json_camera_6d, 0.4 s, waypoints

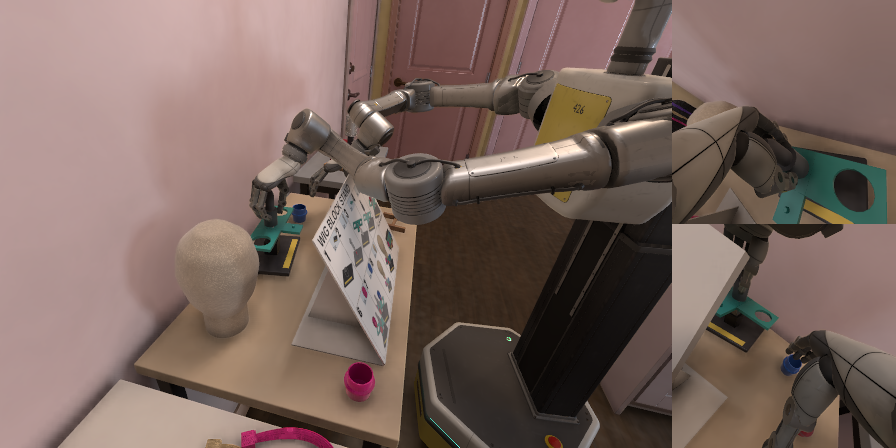R -1 -88 1027, -6 91 42, -99 -9 5, 104, tips 8 -19 128, 25 122 129, 6 122 130, -11 123 126. L -171 -34 861, -5 86 50, 78 -28 56, 31, tips 15 -26 134, 25 -74 135, 6 -72 135, -11 -71 131. Base. Camera 558, 5 -86 -50
{"right": {"position": [-0.001, -0.088, 1.027], "rotation": [-0.086, 0.413, -0.907, -0.995, -0.090, 0.053], "gripper": 0.104, "thumb": [0.008, -0.019, 0.128], "index": [0.025, 0.122, 0.129], "middle": [0.006, 0.122, 0.130], "ring": [-0.011, 0.123, 0.126]}, "left": {"position": [-0.171, -0.034, 0.861], "rotation": [-0.624, -0.421, 0.659, 0.780, -0.279, 0.560], "gripper": 0.031, "thumb": [0.015, -0.026, 0.134], "index": [0.025, -0.074, 0.135], "middle": [0.006, -0.072, 0.135], "ring": [-0.011, -0.071, 0.131]}, "base": [0.000, 0.000, 0.000]}

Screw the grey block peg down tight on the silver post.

{"right": {"position": [-0.001, -0.089, 1.027], "rotation": [-0.086, 0.414, -0.906, -0.995, -0.090, 0.053], "gripper": 0.104, "thumb": [0.008, -0.019, 0.128], "index": [0.025, 0.122, 0.129], "middle": [0.006, 0.122, 0.130], "ring": [-0.011, 0.122, 0.127]}, "left": {"position": [-0.170, -0.033, 0.861], "rotation": [0.226, -0.483, 0.846, 0.973, 0.153, -0.172], "gripper": 0.013, "thumb": [0.015, -0.042, 0.131], "index": [0.024, -0.065, 0.133], "middle": [0.007, -0.068, 0.134], "ring": [-0.011, -0.070, 0.131]}, "base": [0.000, 0.000, 0.000]}
